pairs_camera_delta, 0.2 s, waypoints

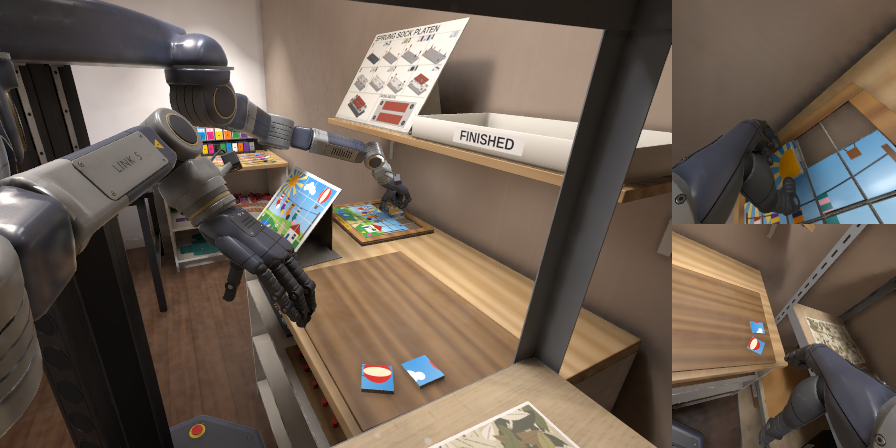R -94 105 479, -1 92 39, 97 11 -23, 96, tips 15 -12 123, 21 106 124, 4 106 125, -13 107 122, -28 104 102. L 200 -45 1217, -10 85 52, -88 17 -45, 29, tips 16 -17 107, 16 -77 108, 6 -45 65, -10 -41 58, -22 -41 53. Base. Camera 458, 1 -92 -39

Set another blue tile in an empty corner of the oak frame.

R: position x=+0 y=+0 z=+0 rotation rx=+0.0 ry=+0.0 rz=-0.1 | L: position x=-16 y=-21 z=+51 rotation rx=+0.1 ry=+2.9 rz=+0.7 grip=-15 thumb thumb_x=+0 thumb_y=-5 thumb_z=-1 index index_x=+1 index_y=+5 index_z=-1 middle middle_x=+0 middle_y=+0 middle_z=+0 ring ring_x=+0 ring_y=+1 ring_z=+1 little little_x=+0 little_y=+1 little_z=+0 | base forward=+0 left=+0 turn_left=+0.0
